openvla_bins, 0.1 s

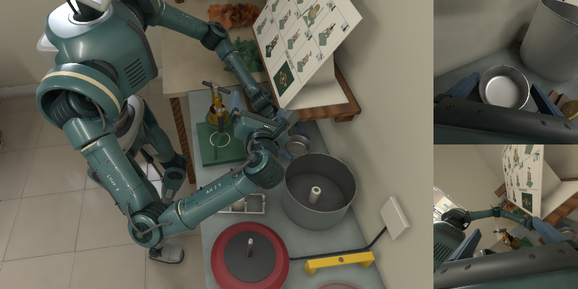R 100 -94 778, 4 -68 73, 92 31 24, 110. L 289 6 1161, 64 76 8, -67 61 -42, 110. Base. Camera 965, -6 -61 -79

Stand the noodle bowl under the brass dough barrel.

128 128 128 128 128 128 255 128 128 128 128 128 128 162 128 128 128
